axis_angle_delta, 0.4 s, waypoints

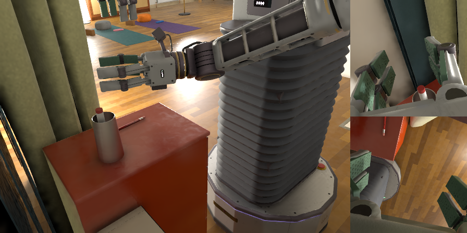R 528 -254 294, 0 0 -100, 0 -100 0, 112. L 692 -20 226, 89 -46 0, -46 -89 1, 62. Camera 911 516 430, -52 -69 -50, -78 62 -5

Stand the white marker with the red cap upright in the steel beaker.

right position: -0.1 0.0 -0.1; rotation: -0.68 0.74 -0.06 0.1
left position: -1.8 1.0 4.4; rotation: -0.73 -0.57 -0.38 0.1
